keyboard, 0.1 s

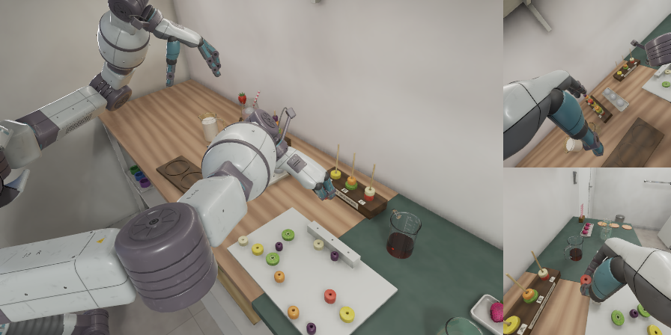R 129 614 681, 39 89 24, 52 0 -85, 8, tips 20 39 153, 23 78 155, 9 55 79. L -214 358 955, 0 100 0, -95 0 -32, 119, tips 22 14 152, 30 -130 154, 6 -130 154. Base. Camera 756, -7 60 80, 99 11 0

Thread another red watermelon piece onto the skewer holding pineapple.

R> d8 r8 w22 x8
